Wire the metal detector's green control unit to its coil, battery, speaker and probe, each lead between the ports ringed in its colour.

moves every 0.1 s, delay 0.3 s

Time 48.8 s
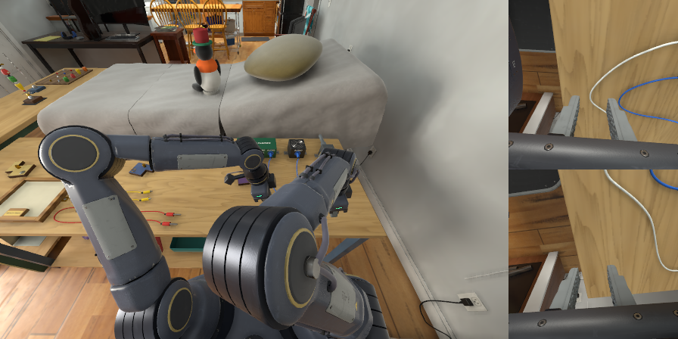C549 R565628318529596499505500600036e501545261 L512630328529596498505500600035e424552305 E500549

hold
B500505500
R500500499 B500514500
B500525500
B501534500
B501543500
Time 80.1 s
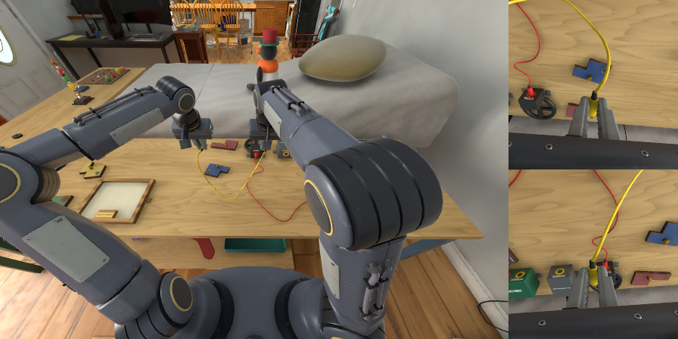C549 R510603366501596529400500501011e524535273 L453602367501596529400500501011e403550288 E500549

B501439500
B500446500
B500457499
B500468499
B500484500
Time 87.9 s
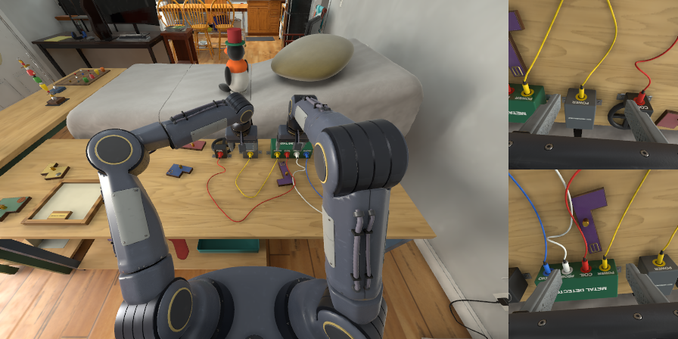C549 R536619382500596528400500501083e534540291 L488619382500595530400500501083e427563316 E500549

hold
hold
hold
hold
hold
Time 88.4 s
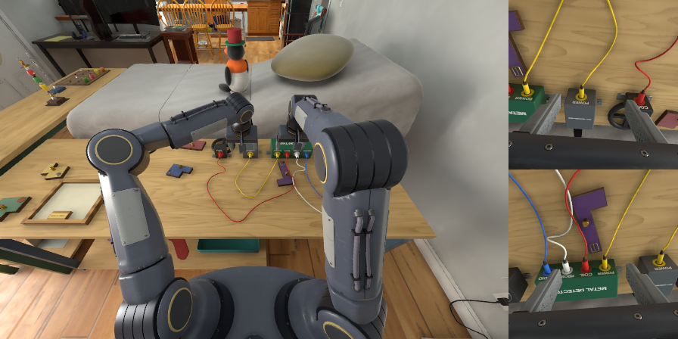C549 R536619383500596528400500501083e534540291 L488619382500595530400500501083e427563316 E500549

done
